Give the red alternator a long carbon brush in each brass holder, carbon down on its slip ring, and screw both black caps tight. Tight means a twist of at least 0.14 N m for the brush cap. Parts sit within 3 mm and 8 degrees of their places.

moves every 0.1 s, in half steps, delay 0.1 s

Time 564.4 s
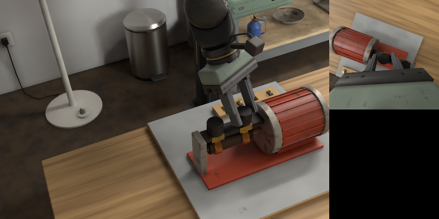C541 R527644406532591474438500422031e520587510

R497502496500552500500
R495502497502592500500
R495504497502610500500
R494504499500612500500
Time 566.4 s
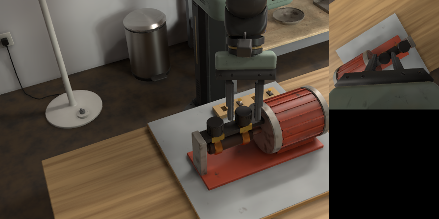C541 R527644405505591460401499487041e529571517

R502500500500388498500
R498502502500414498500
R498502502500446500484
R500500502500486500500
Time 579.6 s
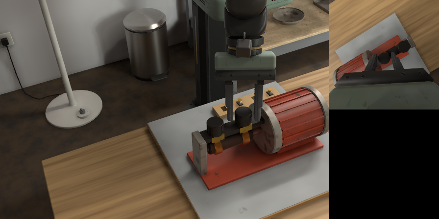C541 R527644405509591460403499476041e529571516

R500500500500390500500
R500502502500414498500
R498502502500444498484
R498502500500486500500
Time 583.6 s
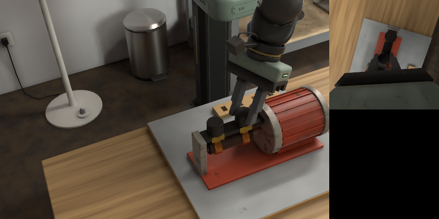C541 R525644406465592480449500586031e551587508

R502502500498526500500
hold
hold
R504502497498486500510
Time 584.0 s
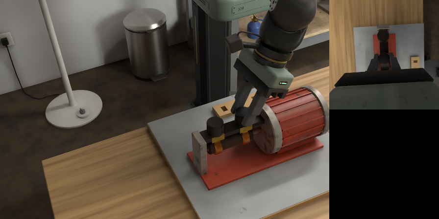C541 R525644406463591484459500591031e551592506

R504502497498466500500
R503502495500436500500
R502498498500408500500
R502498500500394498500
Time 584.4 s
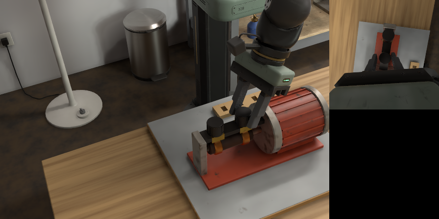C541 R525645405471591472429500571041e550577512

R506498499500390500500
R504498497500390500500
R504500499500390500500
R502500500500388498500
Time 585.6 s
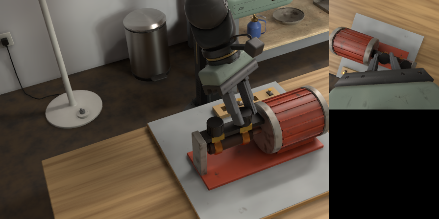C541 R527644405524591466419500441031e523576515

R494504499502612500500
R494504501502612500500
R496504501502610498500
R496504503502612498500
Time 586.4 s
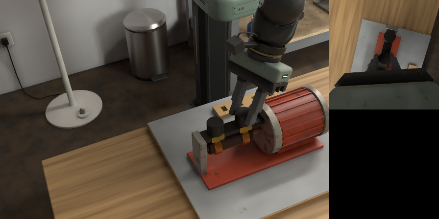C541 R525644406465591479447500585031e552588508

R502502498500500500500
R502502498500460500500
R502500498498422500500
R504498499498400500500
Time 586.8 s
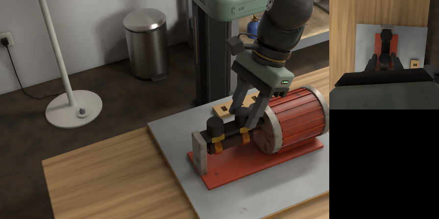C541 R525645405468591475438500578041e551579511

R504500499500392500500
R506500497500390500500
R506500497500390500500
R504500499500390500500
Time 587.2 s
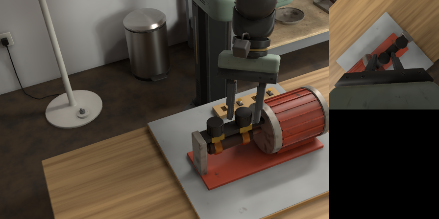C541 R526645405496591459400500508041e534570517

R502500502502386498500
R500498502502390498500
R498502502500414498500
R500504502500444498484
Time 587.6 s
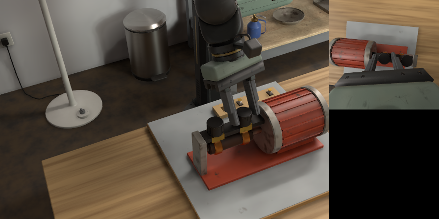C541 R527644405527591470426500432041e520584512

R500502500500486500500
R498502498500526500500
R497502496500568500500
R495502497500600500494
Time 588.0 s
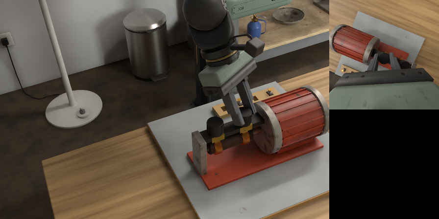C541 R527644405525591467420500439031e521579514

R495502497500612500500
R496504499502614500500
R496504501502612498500
R496504501502612498500
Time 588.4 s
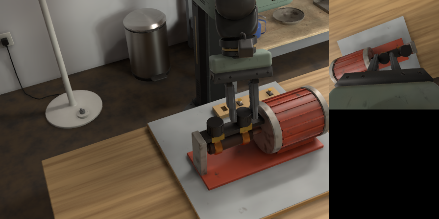C541 R526644405496591459400500510031e540570516

R496502501502614498500
R496502503500614498500
R498502502498594500500
R500502500498564500510
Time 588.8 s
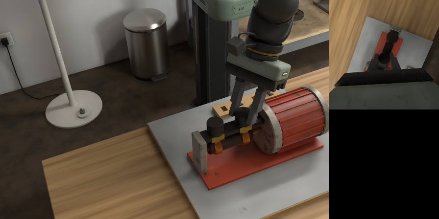C541 R525645406467592476440500580031e552585509

R502502500498522500500
R502502498498484500500
R502498498500444500500
R500500498500412500500
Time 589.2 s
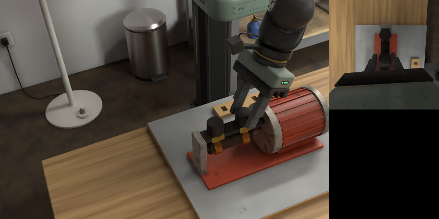C541 R526645405466591477445500584041e552583510

R502500500500398500500
R506498499500392500500
R506500497500388500500
R504500499500388500500
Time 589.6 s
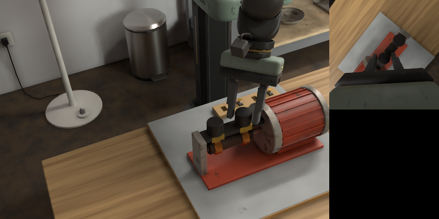C541 R526645405496591460400500510041e538570516

R504498499500388498500
R504498499500386498500
R500500502500398498500
R498502502500426498500
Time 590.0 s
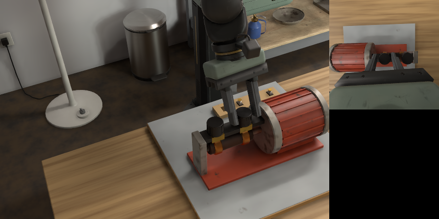C541 R527644405524591467420499440041e521582513

R498502502500462500484
R498502500500500500500
R500500498500542500500
R497500496500584500500
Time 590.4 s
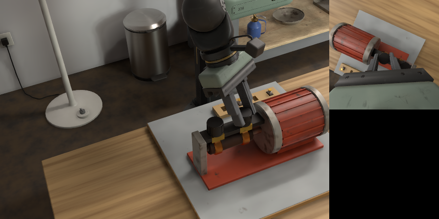C541 R527645405528591470427500431031e521583512

R495502497500608500500
R496502499502612500494
R496502499502612500500
R496502501500612498500
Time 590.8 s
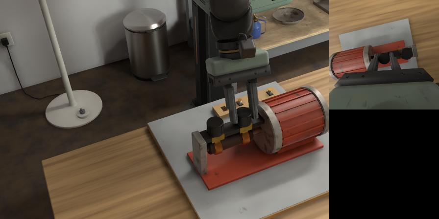C541 R526645405501591459400500496031e537570516

R496502501500612498500
R496502503500614498500
R498500502500608498500
R500500502500582500500
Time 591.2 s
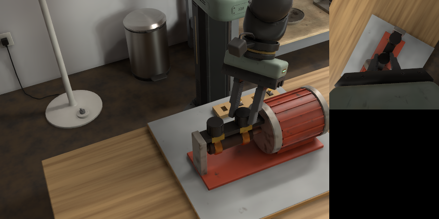C541 R525645406470591472432500573031e552582510

R500500500498552500500
R502500500498526500500
hold
hold
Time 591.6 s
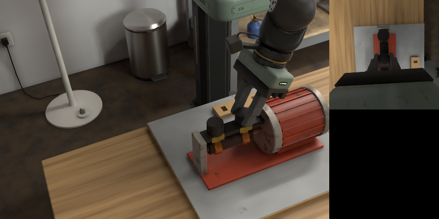C541 R525645406463591484460500592031e551592506

R504500497498484500510
R503500495498466500500
R503500495500436500500
R502500498500408500500
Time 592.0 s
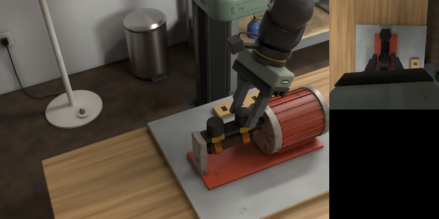C541 R525645405467591477443500582041e552582510

R502498500500394500500
R504500499500390500500
R506500499500390500500e398474518
R506498499500390498500
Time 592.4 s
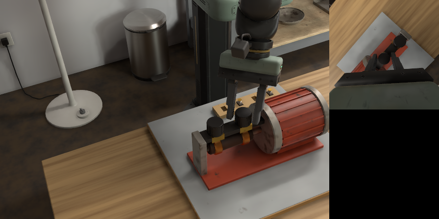C541 R526645405493591460401499516041e536570516

R502498500500388498500
R502500502500386500500
R500500502500402500500
R500502502500430498484
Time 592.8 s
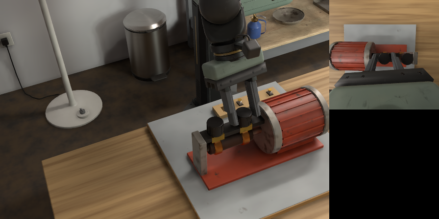C541 R527645405525591468422499437041e520582513

R500502502
R498500500500508500500
R497502496500548500500
R495502497500586500500
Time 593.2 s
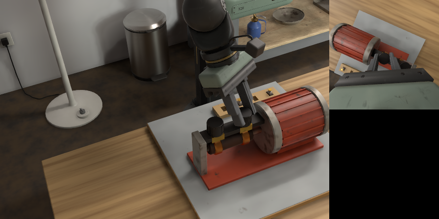C541 R527645405529591471431500428031e520582513

R495502497500606500500
R494502499502610500500
R496502501502608498500
R496502501500610498500
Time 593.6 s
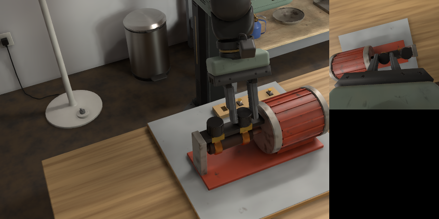C541 R526645405500591459400500498031e536570517

R496502503500598498500
R498502502500576498500
R500502502500560498500
R500502502500554498500
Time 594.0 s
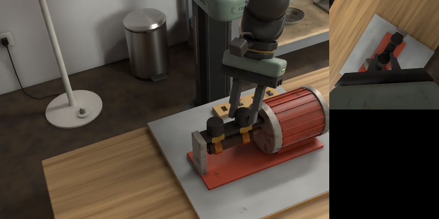C541 R525645405475591467420500560031e550576513

R500502502500548498500
R502502502500540498500
R502502500500528500500
hold
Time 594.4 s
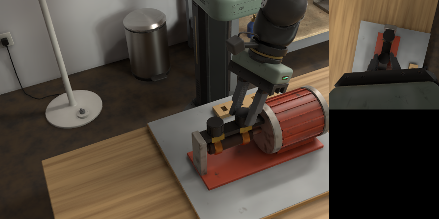C541 R525645406466591477444500583031e552584509

hold
R504502499500502498517
hold
hold
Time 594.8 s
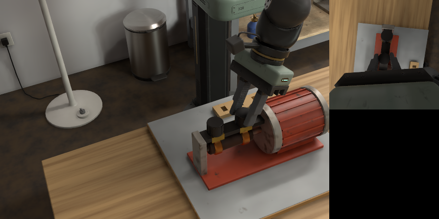C541 R525645406466591477446501584048e552584509

hold
R498480500
R498456502
R500438514
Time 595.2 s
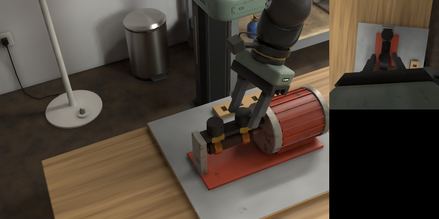C541 R525642406466591477446501584048e552583509

R504432528
R505436550
R504448562
R505462554
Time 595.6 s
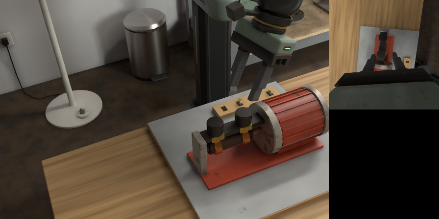C541 R526627415466591477446501584048e555567519

R503476538
R501490520
hold
hold
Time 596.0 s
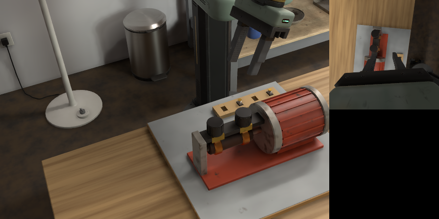C541 R527624421466591477446501584048e556561524

hold
hold
hold
hold
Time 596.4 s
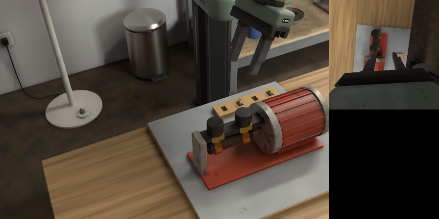C541 R527624421466591478446501584048e556561523

hold
hold
hold
hold
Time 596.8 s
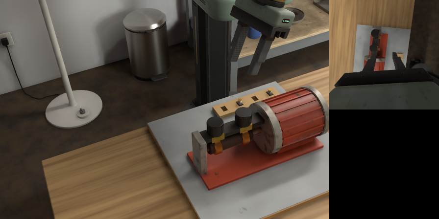C541 R527624421466591478446501584048e556561523

hold
hold
hold
hold
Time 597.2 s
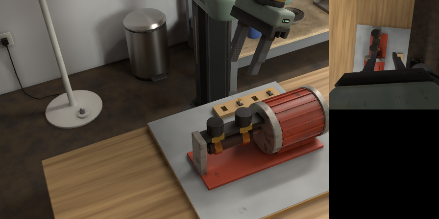C541 R527624421466591478446501584048e556561523

done
